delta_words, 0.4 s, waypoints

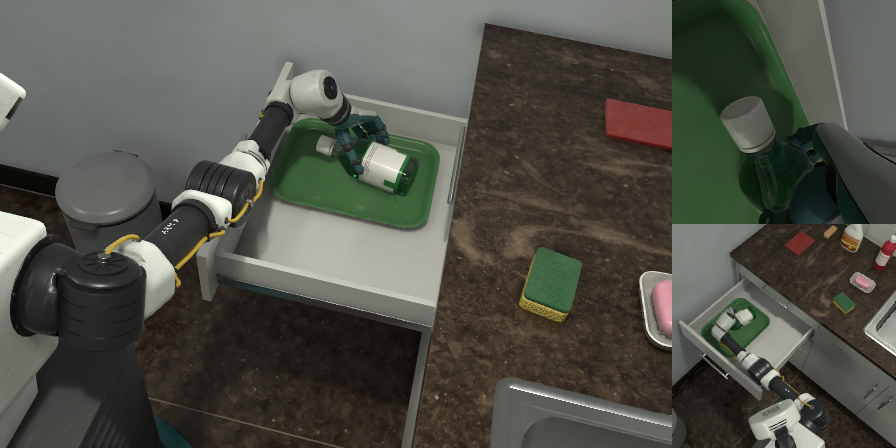R 134 1038 1029, 46 79 -41, 36 26 89, 71, tips 15 6 124, 22 92 125, 4 91 126, -12 87 122, -28 87 109. Camera 1710, 5 77 63, 100 -7 0

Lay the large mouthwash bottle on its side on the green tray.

R down 5 away 1 tipaway 0 close 14t501542492i499472498m500486498r500494500
